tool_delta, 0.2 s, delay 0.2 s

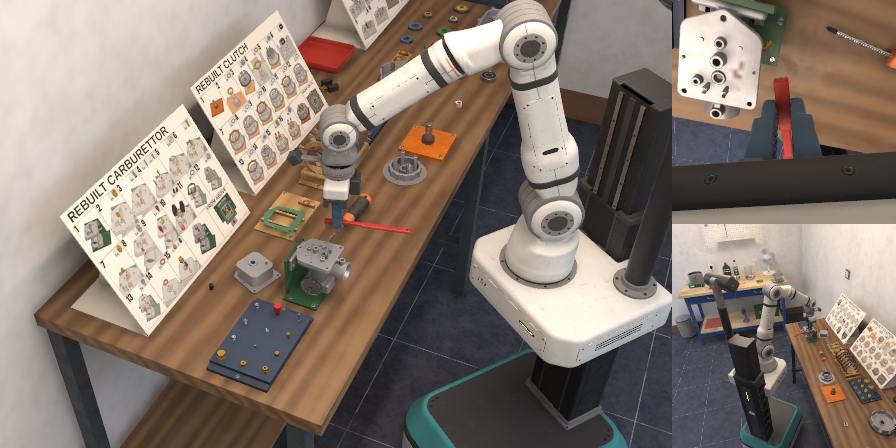R 7 1110 1291, 0 100 0, 11 0 99, 11. Base. Camera 2119, 0 66 75, 100 0 0

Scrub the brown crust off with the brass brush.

R500465512500498501489 B500500500
